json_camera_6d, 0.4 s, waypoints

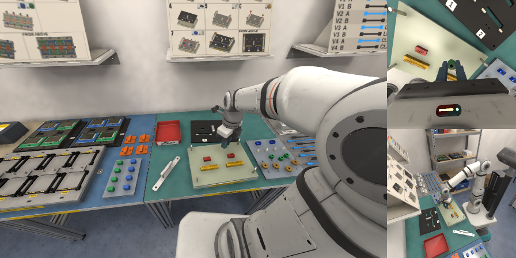R 146 68 587, 1 73 68, 72 -48 50, 19. Base. Camera 549, 0 -73 -68
{"arm": {"position": [0.146, 0.068, 0.587], "rotation": [-0.693, -0.489, 0.530, 0.721, -0.479, 0.501], "gripper": 0.019}, "base": [0.000, 0.000, 0.000]}

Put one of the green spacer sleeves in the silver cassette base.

{"arm": {"position": [-0.010, 0.056, 0.594], "rotation": [-0.524, -0.586, 0.618, 0.852, -0.355, 0.386], "gripper": 0.000}, "base": [0.000, 0.000, 0.000]}
